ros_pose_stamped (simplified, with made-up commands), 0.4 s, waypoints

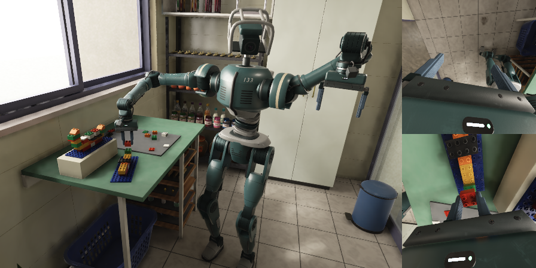R 429 -453 108, -1 1 -100, 66 -75 -1, 30. L 333 479 451, 0 0 -100, 0 -100 0, 110. Base. Camera 1275 559 679, -78 -51 -37, -56 83 4
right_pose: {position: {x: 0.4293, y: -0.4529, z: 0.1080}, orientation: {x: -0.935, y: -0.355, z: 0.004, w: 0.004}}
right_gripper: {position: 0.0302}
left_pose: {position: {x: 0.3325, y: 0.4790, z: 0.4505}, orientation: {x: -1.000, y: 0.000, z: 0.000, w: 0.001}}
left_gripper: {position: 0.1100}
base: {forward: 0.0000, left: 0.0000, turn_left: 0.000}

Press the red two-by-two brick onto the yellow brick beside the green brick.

right_pose: {position: {x: 0.4679, y: -0.4268, z: 0.0865}, orientation: {x: -0.942, y: -0.335, z: 0.004, w: 0.004}}
right_gripper: {position: 0.0202}
left_pose: {position: {x: 0.3324, y: 0.4790, z: 0.4506}, orientation: {x: -1.000, y: 0.000, z: 0.000, w: 0.000}}
base: {forward: 0.0000, left: 0.0001, turn_left: 0.000}
